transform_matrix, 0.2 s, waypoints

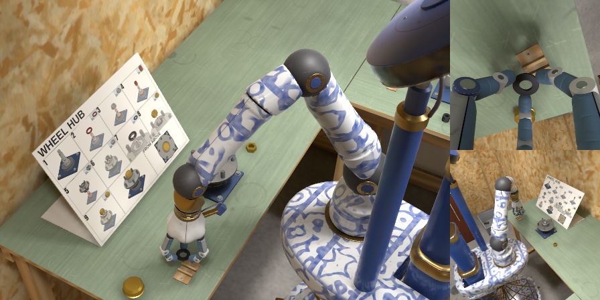R 302 376 909, 6 9 -99, -66 75 3, 30, tips 0 -22 147, 20 12 146, -21 12 146. Base. Camera -353 988 2203, 45 -52 -73, -76 -65 0
matrix: -0.753 -0.656 0.058 0.302 -0.650 0.754 0.089 0.376 -0.102 0.029 -0.994 0.909; gripper: 0.030; thumb: 0.000 -0.022 0.147; index: 0.020 0.012 0.146; middle: -0.021 0.012 0.146
base: 0.000 0.000 0.000

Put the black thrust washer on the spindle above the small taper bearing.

matrix: -0.740 -0.639 0.209 0.367 -0.600 0.768 0.224 0.324 -0.303 0.040 -0.952 0.963; gripper: 0.015; thumb: 0.000 -0.018 0.145; index: 0.016 0.010 0.145; middle: -0.018 0.010 0.145
